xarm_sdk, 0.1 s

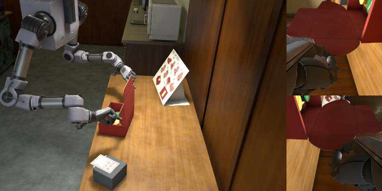R 470 -268 948, 82 7 -56, 6 98 21, 0, tips 32 78 94, 26 104 124, 5 40 64, -11 37 58, -27 36 54. L 431 215 949, 82 7 -56, -23 95 -21, 0, tips 33 -78 94, 26 -105 123, 5 -40 64, -11 -37 59, -27 -36 55. Base. Camera 850 -1350 1763, -20 85 -49, 97 25 5
right.set_servo_cartesian([470.4, -268.2, 948.2, 159.6, 53.1, 160.2])
right.set_gripper_position(0)
right.move_thumb(32.3, 78.4, 94.1)
right.move_index(25.8, 104.4, 123.5)
right.move_middle(5.0, 39.9, 64.1)
right.move_ring(-11.2, 37.4, 58.4)
right.move_little(-26.9, 36.4, 54.2)
left.set_servo_cartesian([431.3, 214.8, 949.0, -159.7, 53.1, -150.0])
left.set_gripper_position(0)
left.move_thumb(32.6, -78.2, 94.4)
left.move_index(25.9, -105.1, 122.6)
left.move_middle(5.0, -40.1, 64.1)
left.move_ring(-11.2, -37.4, 58.9)
left.move_little(-26.8, -36.1, 54.6)
base.move(0.0, 0.0, 0.0)

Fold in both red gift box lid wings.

right.set_servo_cartesian([456.7, -260.0, 947.4, 159.7, 53.0, 160.4])
right.move_thumb(32.3, 78.4, 94.0)
right.move_index(26.1, 108.6, 121.9)
right.move_middle(5.0, 39.3, 64.3)
right.move_ring(-11.1, 37.0, 58.6)
right.move_little(-26.6, 36.5, 54.1)
left.set_servo_cartesian([417.9, 205.7, 947.4, -159.8, 53.0, -150.1])
left.move_thumb(33.1, -78.0, 94.4)
left.move_index(26.4, -111.5, 121.2)
left.move_middle(5.0, -39.2, 64.3)
left.move_ring(-11.4, -37.9, 59.0)
left.move_little(-26.8, -36.1, 54.5)
base.move(0.1, -0.1, 0.0)
